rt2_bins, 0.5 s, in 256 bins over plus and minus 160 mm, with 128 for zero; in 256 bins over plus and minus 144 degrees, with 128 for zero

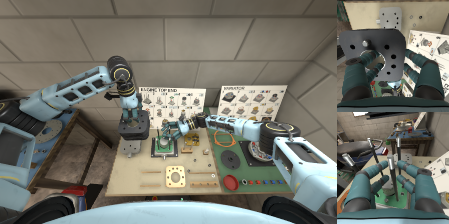R 424 18 959, -25 94 -25, 97 23 -10, 17, tips 19 -16 131, 19 16 131, -19 16 131, -19 -16 131. L 442 153 1111, -4 0 -100, 100 0 -4, 43, tips 19 28 130, 19 -31 131, -19 -30 131, -19 29 130. Base. Head 0 52. Camera 133 1 1526, 62 0 -79, 0 -100 0

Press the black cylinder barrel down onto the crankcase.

0 128 128 120 128 128 128 216 128 128 128 128 128 128 128 128 128 128 128 128 128 128 128 128 128 128 191 128 128 128 128 128 128 128 128 128 128 128 128 128 128 128 128 128
